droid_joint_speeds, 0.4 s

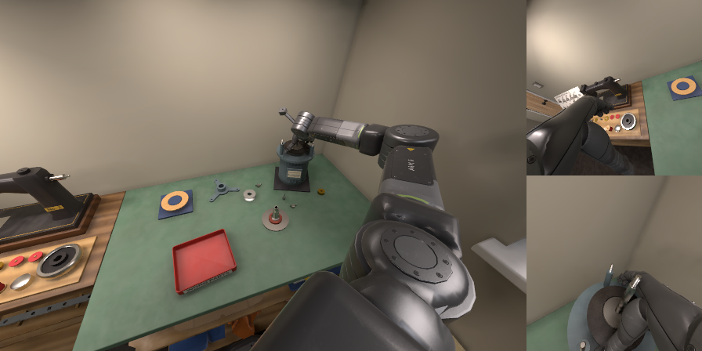R joints 86 81 -95 79 -133 61 -74, 483 -677 202, 39 -1 -92, 9 -99 5, 96, tips 15 -21 117, 21 114 119, 4 116 120, -13 116 116, -28 113 96. L joints 111 37 -85 95 -103 86 -122, 531 145 418, 0 0 -100, -100 0 0, 96, tips 15 12 123, 21 -106 124, 4 -106 125, -13 -107 122, -28 -104 102. Torso joints 349. Base. Head -44 40. Camera 57 -61 650, 54 -53 -65, -69 -72 1

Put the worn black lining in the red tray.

[-0.02, 0.01, -0.01, 0.01, -0.02, -0.04, 0.05, 0.00, 0.000, -0.004, -0.001, -0.001, -0.002, 0.003, 0.000, -0.002, -0.001, 0.000, 0.000, 0.000, 0.000, 0.000, 0.000, 0.00, 0.00, 0.00, 0.00, 0.00, 0.00, 0.00, 0.00, 0.000, 0.000, 0.000, 0.000, 0.000, 0.000, 0.000, 0.000, 0.000, 0.000, 0.000, 0.000, 0.000, 0.000, 0.000, 0.000, 0.000, 0.000, 0.000, 0.00, 0.00]
